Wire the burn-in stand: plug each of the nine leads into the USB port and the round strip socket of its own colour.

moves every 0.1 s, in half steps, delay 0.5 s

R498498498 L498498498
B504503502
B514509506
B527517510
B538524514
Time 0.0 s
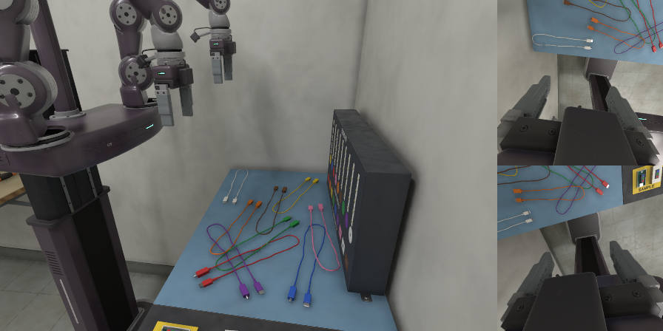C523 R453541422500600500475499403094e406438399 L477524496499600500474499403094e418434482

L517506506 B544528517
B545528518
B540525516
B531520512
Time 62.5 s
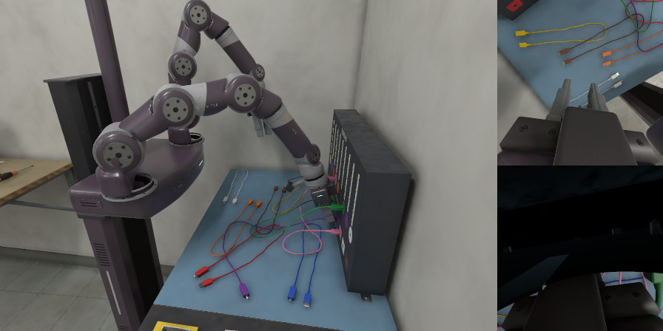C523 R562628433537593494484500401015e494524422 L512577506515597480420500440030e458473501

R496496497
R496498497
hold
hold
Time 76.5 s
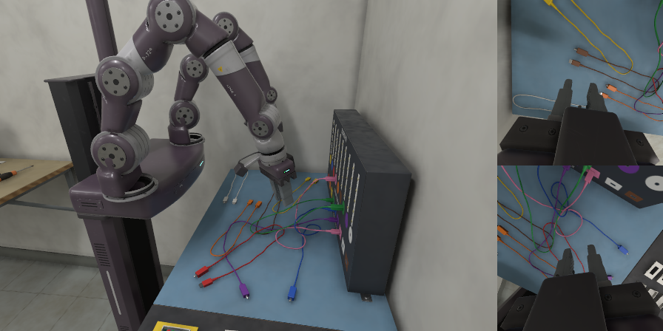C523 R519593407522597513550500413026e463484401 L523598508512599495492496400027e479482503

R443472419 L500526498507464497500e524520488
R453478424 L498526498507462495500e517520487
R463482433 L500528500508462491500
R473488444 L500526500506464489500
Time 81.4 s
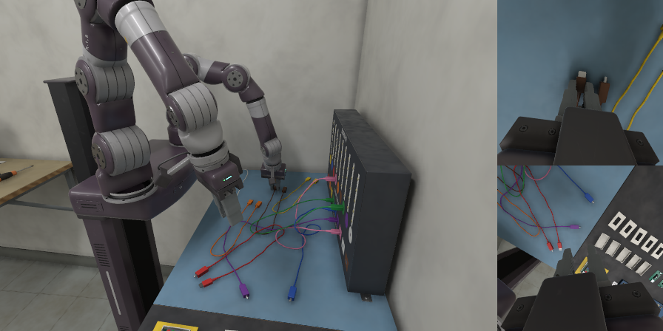C523 R489578365520597513555500416026e437475390 L525635509512593536595500470015e488519490

L496476398500530502500
L492486395500532502500e489490449
L491492393498532502500e491494450
L488494394498530502500e488500451
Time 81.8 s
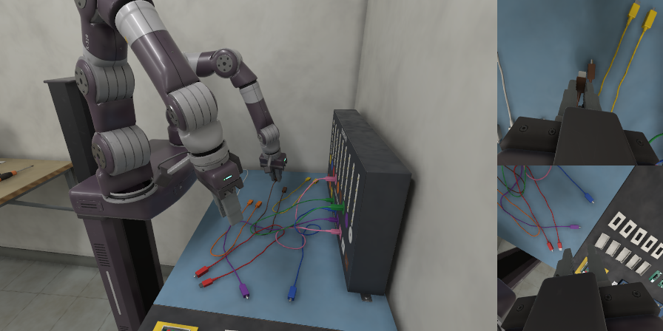C523 R489577365520597513555500416026e437475390 L525621499518592534589499454015e482509487

Re500502500 L488496394498532500500e490502452
L489498392498532500500
L488500394498532502500
L491500393498532502500
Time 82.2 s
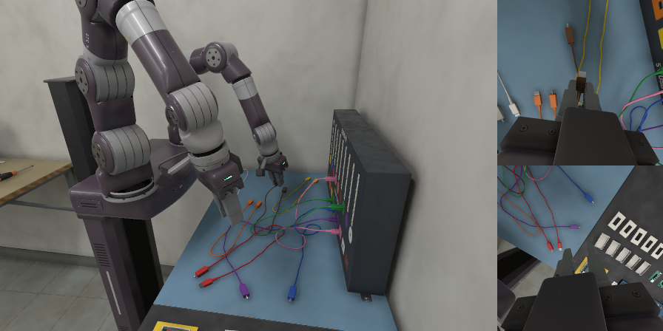C523 R489577365520597513555500416026e438474390 L524616474525592528574501432015e477504474

L493500393498532500500
L495500393498532500500
L497502392498532500500
L503504393500532500500
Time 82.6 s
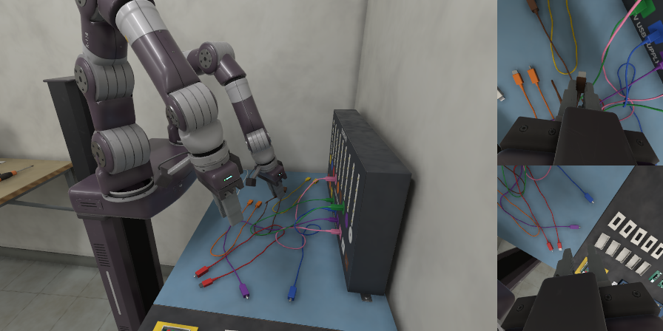C523 R489577365520597513555500416026e437474390 L522616451531593522556501417015e475505463

L509504392500534500500
L518508398498532500500
L530512400498532500500
L548516413498532500500
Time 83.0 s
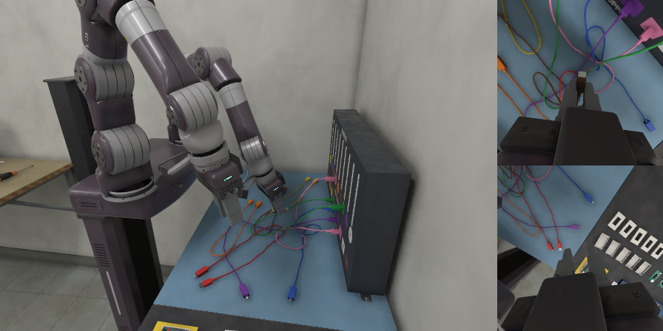C523 R489577365520597513555500416026e437474390 L521616430535593515538501407015e474508455

L564520428498532500500
L567520443496528499500
L561520456496524499500
L552518471498520498500
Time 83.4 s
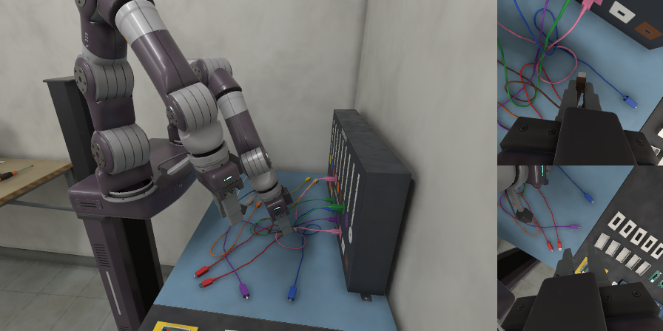C523 R489577365520597513555500416026e437474390 L525618407537593507514502401015e475514444

L542516481498516498500
L528512491498510498500
L517508497
hold
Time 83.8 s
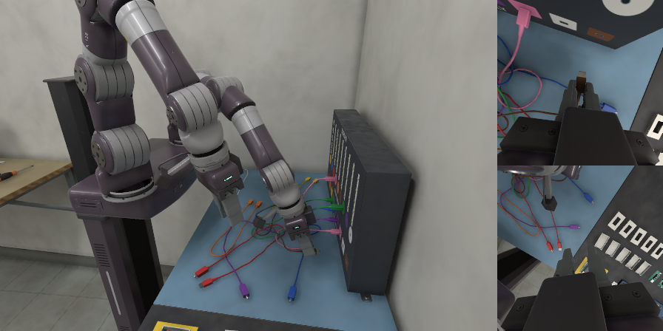C523 R489577365520597513555500416026e437474390 L539623391536593497491501400015e484529437

L502498502500500500500
hold
hold
L498498502
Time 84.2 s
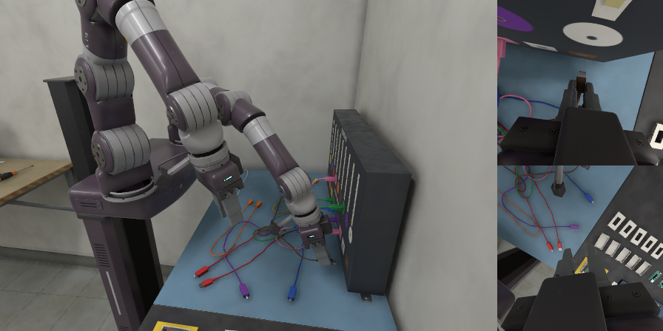C523 R489577365520597513555500416026e437474390 L546626388537593494482501402015e488536436

hold
L502496502
L508496503
L509496506
L511496508500502500500
L509494506
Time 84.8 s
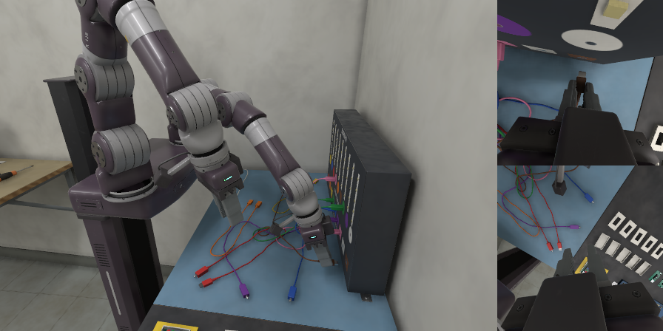C523 R489577365520597514555500416026e437474390 L547626388537593494483501402015e488536436

L508496501
L508498499
L512498500
L512498500
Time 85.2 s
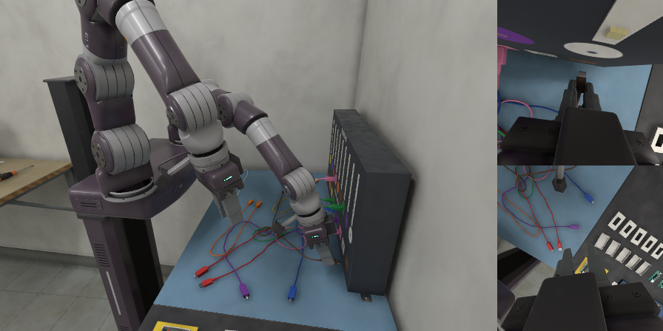C523 R489577365520597514555500416026e437474390 L549626388536593494482501402015e489537437

L510498500
L510496500
L518496499499500496500
L527494499499500492500
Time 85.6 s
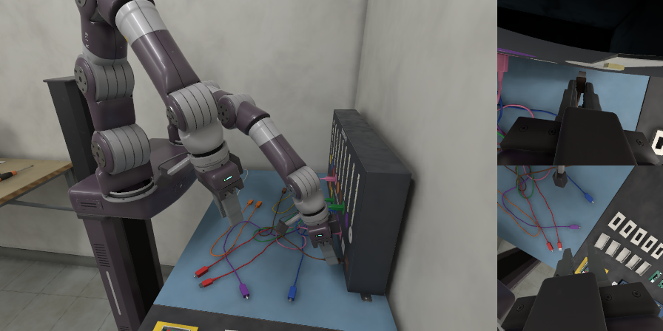C523 R489577365520597514555500416026e437474390 L551626388536593494482501402015e490538437

L531492495498500489500
L533492496
L527492497
L521492498497500493500
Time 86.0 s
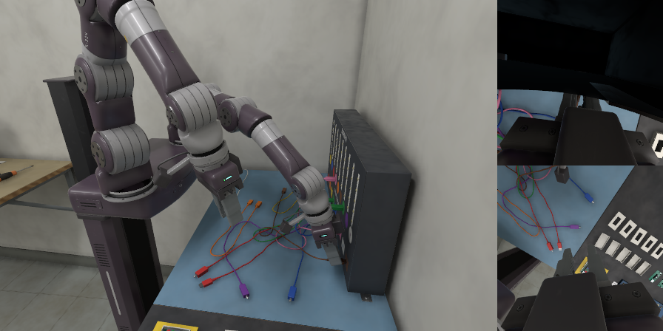C523 R489577365520597514555500416026e437474390 L553626388536593494481501402015e491540437

L508496499498500498500
L502498500498500500500
L498498502
L495498503500500500500
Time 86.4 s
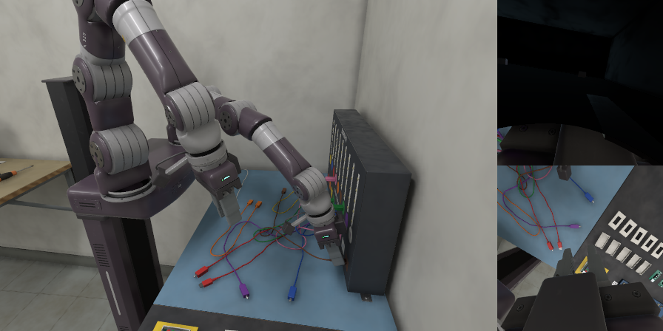C523 R488577365520597513555500416026e437474390 L554626388537593495482502402015e492543437

hold
hold
L495498503500500500511
hold
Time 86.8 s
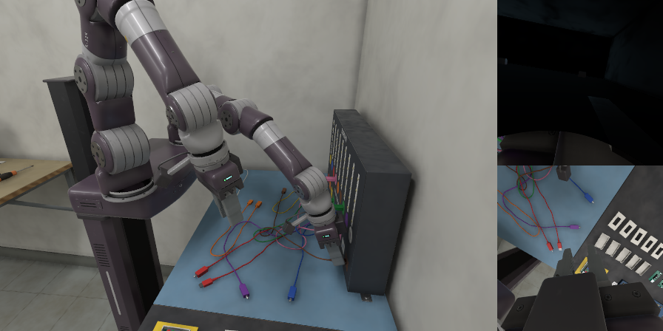C523 R489577365520597514555500416026e437474390 L554626388536593494482501402015e492541437

hold
hold
L498496502
L491482505
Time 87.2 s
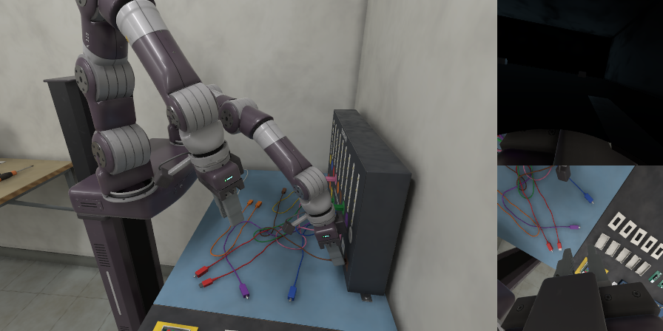C523 R489578365520597514555500416026e437474390 L554626388536593494482501402015e492541437

L478468508500496500500
L458458519500486500500
L438456532500476500500
L425470548500470500500
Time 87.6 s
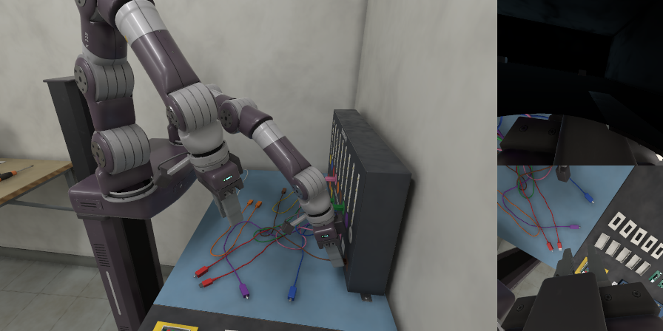C523 R489577365520597514555500416026e437474390 L554626388536593495482501402026e491541437

L422488561500468502500
L429500579500466502500
L443504591502466502500
L458506598502466502500
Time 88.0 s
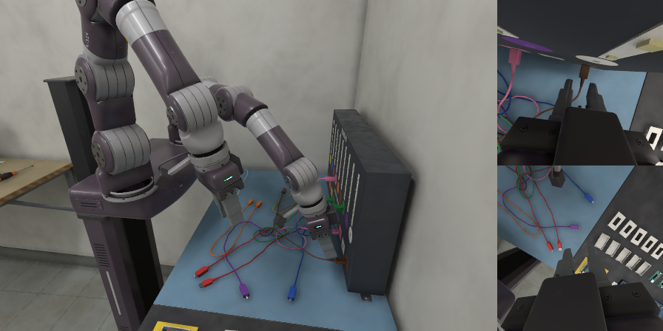C523 R489578365520597514555500416026e437474390 L547619391537593497489501401026e488532437

L471506605502464500500
L481506606500466500500
L485506609500466500500
L490506612502464500500
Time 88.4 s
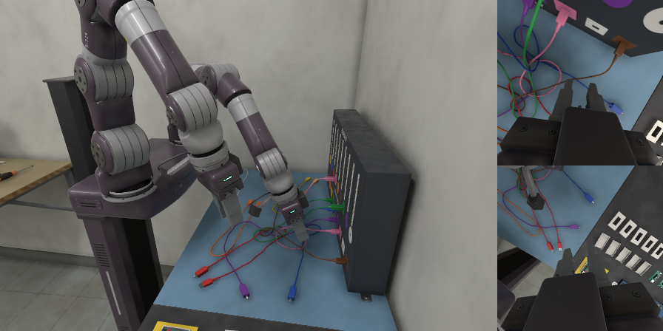C523 R489577365520597514555500416026e437474390 L532617405537593505513500401026e480518442

L493506608502466500500
L495506607502466500500
L499506608502466500500
L499506608500466500500
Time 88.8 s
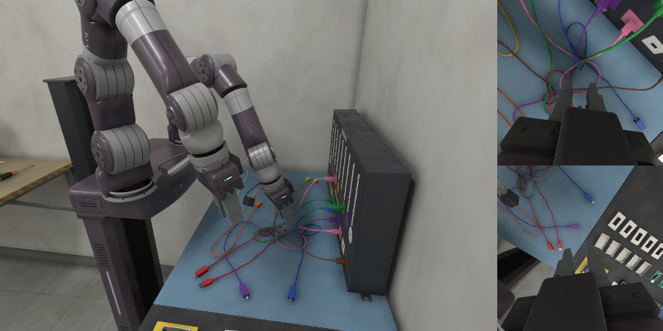C523 R489578365520597514555500416026e437474390 L526618428534593514538500408026e477512451

L499506608500466500500
L501506608502466500500
L503506608502466500500
L507506607502466498500
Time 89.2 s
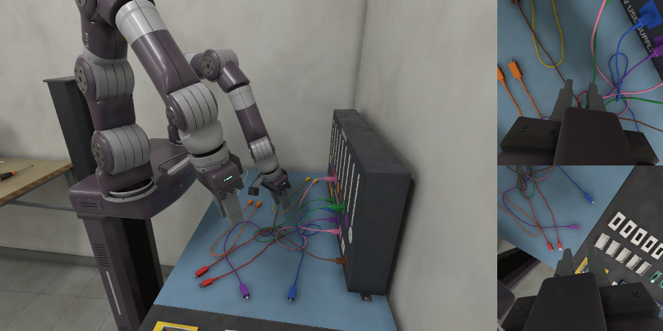C523 R489577365520597514555500416026e437474390 L525620451529593523561500421026e478509461

L512506602502468498500
L521506589502470498500
Re500502500 L524510573502474500500e535512533
L520520548502480500500
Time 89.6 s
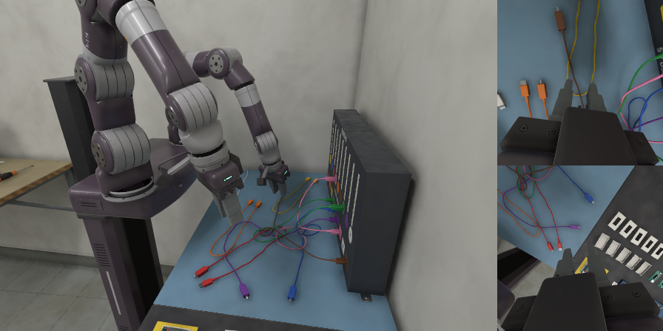C523 R489577365520597514555500416026e437474390 L525622477521593530581500441026e482508474

L514528527502484498500
L506526513
L501518504500496498500
hold
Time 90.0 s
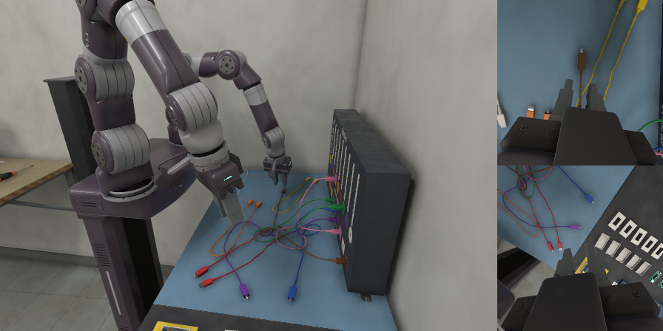C523 R489577365520597514555500416026e437474390 L529624495515593534591500459026e485510482

hold
hold
L504506511
L507514519
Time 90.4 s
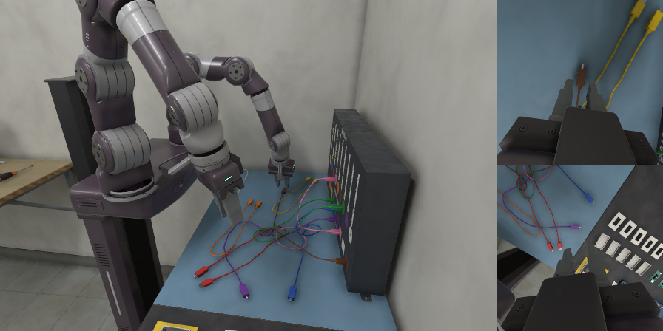C523 R489577365520597513555500416026e437474390 L531629500512593536595500467026e491515485

L503520515
L499524508
L500520502
L498516500500502500500
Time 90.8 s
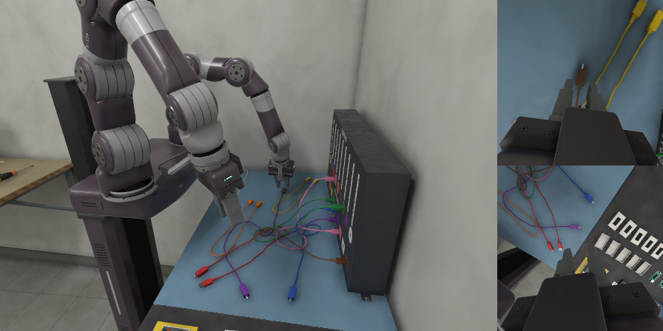C523 R489577365520597513555500416026e437474390 L532630500512593536595500468026e491516485

L498512500
L498508500
L498504500
hold
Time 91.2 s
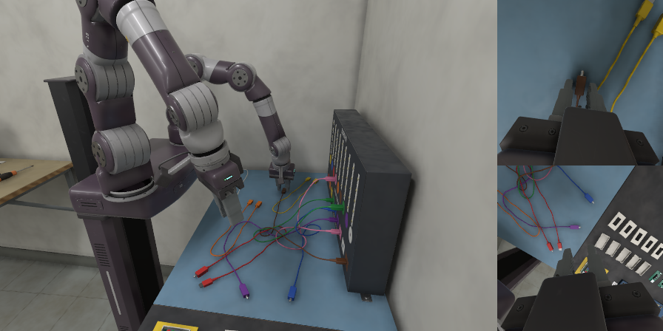C523 R489577365520597513555500416026e437474390 L532635503512593536595500468026e493520486

hold
L498502500500500500474
hold
hold
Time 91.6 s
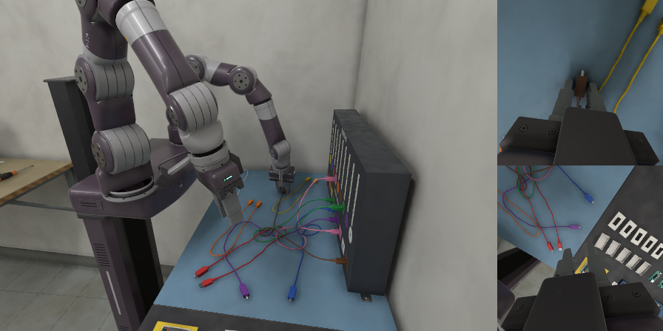C523 R489577365520597513555500416026e437474390 L533637503512593536595500467026e494522486

L500502502
hold
hold
hold
L500486502
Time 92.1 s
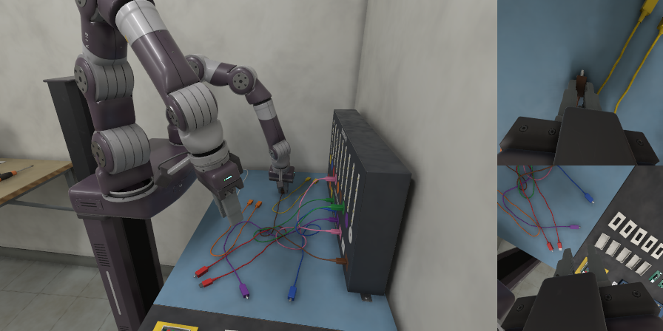C523 R489577365520597513555500416026e437474390 L532637502512592536595500467015e494522486

L498466500498504500500
L493446495500514500500
L484440485500526500500
L478450464500532500500
L478462443500536502500
L488468431500536502500
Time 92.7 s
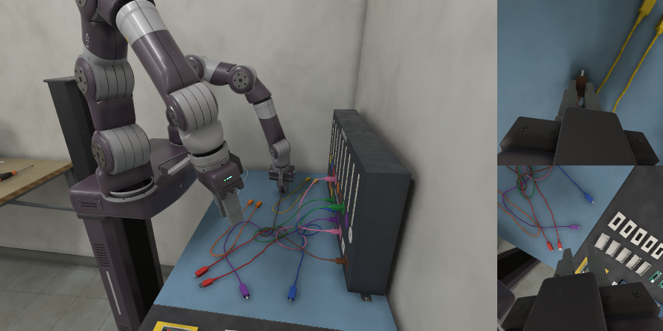C523 R489577365520597513555500416026e437474390 L533635502513593536594500467015e494522486

L501472427500536500500
L509472426500538500500
L513472427500538502500
L515472427500536502500
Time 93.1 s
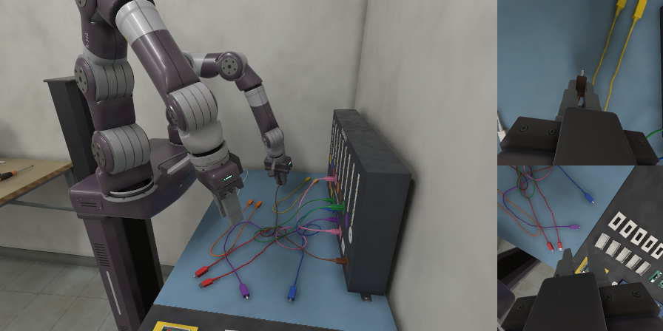C523 R489577366520597513555500416026e437474390 L529624497520593532586500449015e486511485

L515474427498536500500
L515474427498536500500
L517472430500536500500
L521472429500536500500
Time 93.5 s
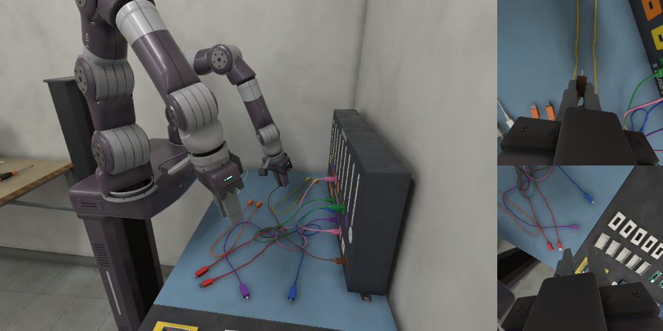C523 R489577365520597513555500416026e437474390 L530618481528592526568500427015e481506479

L522474431498536500500
L524474431498536500500
L526476434498536500500
L535478441498536498500
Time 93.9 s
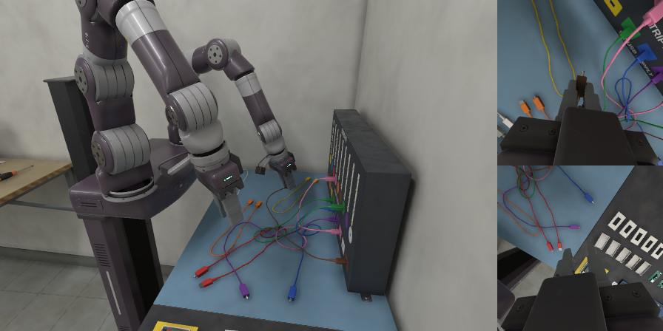C523 R489577365520597513555500416026e437474390 L534612464533593518546501411015e480502473

L542480447500534498500
L547484455500532500500
L544492467498528500500
L540502481498522498500
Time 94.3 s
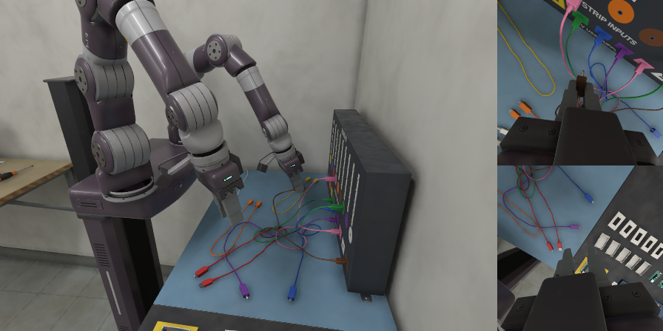C523 R489577365520597513555500416026e437474390 L539606449536593508519501402015e481499468

L532506491500516498500
L521506498500510498500
L512506500
L506504501500502500500
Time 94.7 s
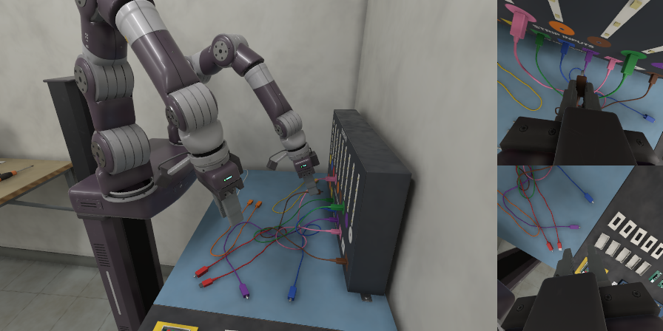C523 R489577365520597513555500416026e437474390 L549603437537593498494501400015e486500464

hold
hold
hold
hold
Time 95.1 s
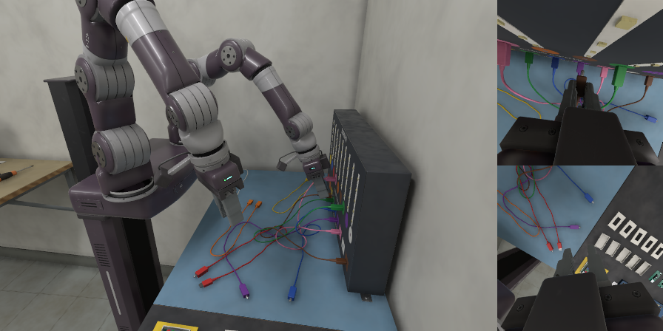C523 R489577365520597513555500416026e437474390 L555605435537593494483501401015e491503464

hold
L497498504
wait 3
L502498500500500502500
L509498497
L514498499
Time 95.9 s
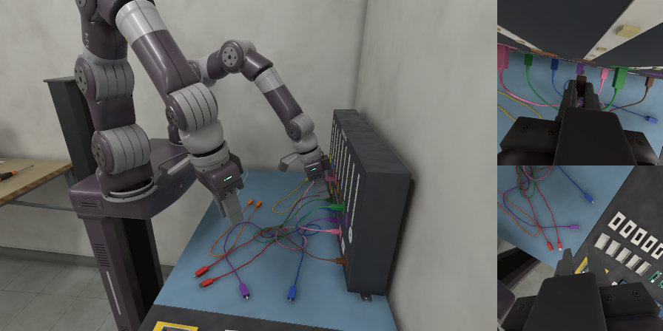C523 R489577365520597514555500416026e437474390 L556605435537593494483501401015e492503464

L516498499500500500500
L514498500
L512498500
L516496499499500496500
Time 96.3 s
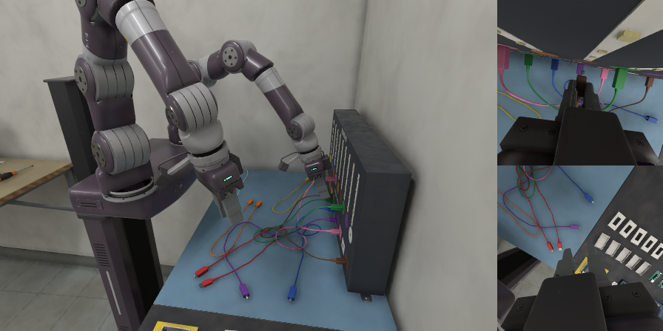C523 R489577365520597514555500416026e437474390 L557605434536593494483500402015e492504463

L523494498499500494500
L531494497499500492500
L535492496498500489500
L535492496
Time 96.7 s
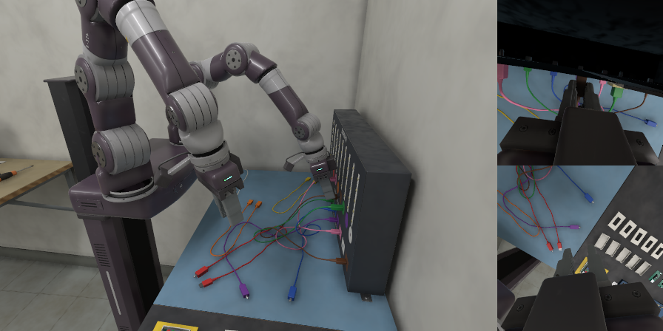C523 R489577365520597514555500416026e437474390 L560605434535593494483500402015e494505463

L525492498
L516494501497500495500
L506496503498500500500
L499498504500500500500
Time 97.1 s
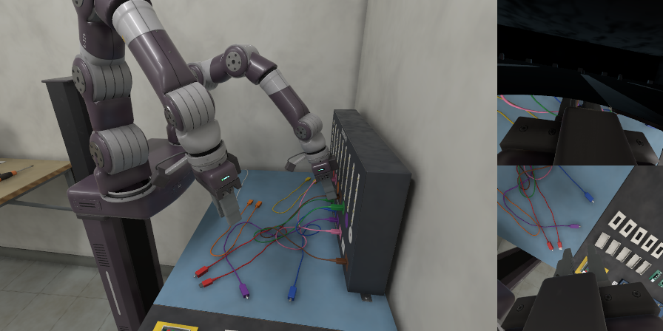C523 R488577365520597514555500416026e437474390 L561605434536593495482501402015e495507463

L497498504
L497498504
hold
hold
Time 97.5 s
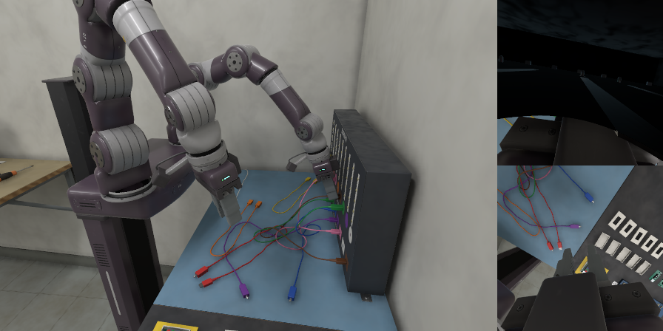C523 R489577365520597514555500416026e437474390 L562605434536593494482500402015e495507463

L497498504500500500511
hold
hold
hold
L493490503500498500500
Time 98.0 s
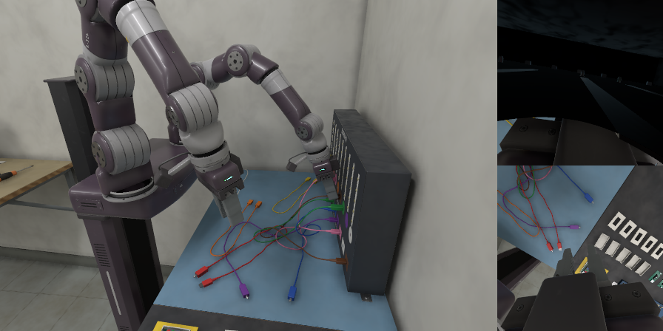C523 R489578365520597514555500416026e437474390 L562605434536593494482500402015e495506463

L485476503
L469470513500490500500
L451474526500478500500
L437488535500468500500
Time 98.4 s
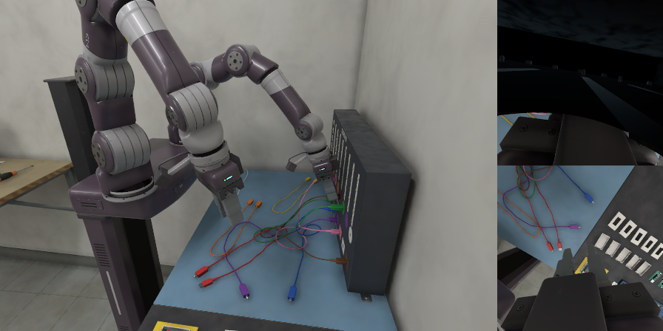C523 R489577365520597514555500416026e437474390 L561605434536593494482500402026e495506463

L431506543500464502500
L433516547500464502500
L432522549500464500500e473492505
L432526549500462500500e477494504
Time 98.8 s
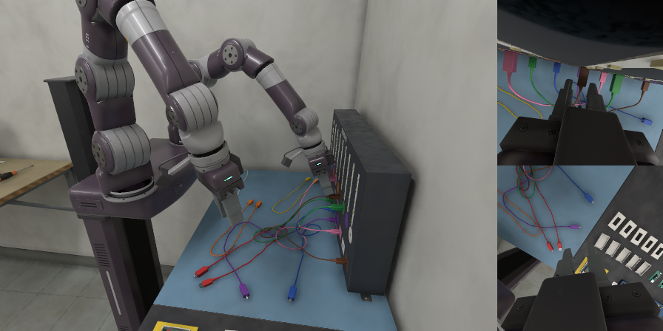C523 R489578365520597514555500416026e437474390 L557601436536593496488500401026e492502464

Re498500502 L433528547500462502500e477502506
L432528549500462502500e478504508
Re498500502 L432528549500462500500e477508506
L435528547502464500500
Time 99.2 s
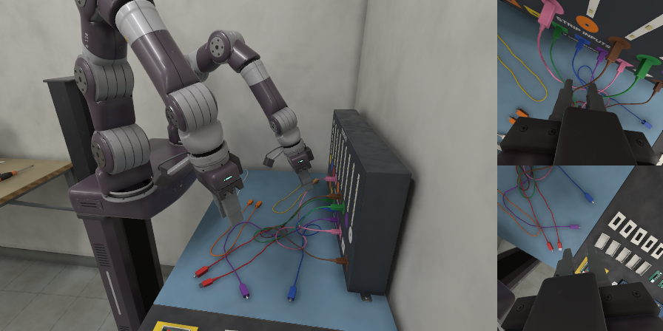C523 R489577365520597514555500416026e437474390 L542602445536593506515500401026e483497466

L434530549502462502500
L437530548500462502500
L435530547500464500500
L437530548500464500500
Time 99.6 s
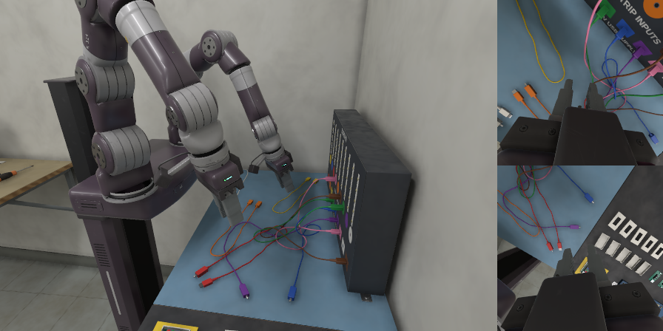C523 R489578365520597514555500416026e437474390 L528608455534593515542500409026e478497468

L437532548500464500500
L441532544500466500500
L449530538500470502500
L460530529500474502500
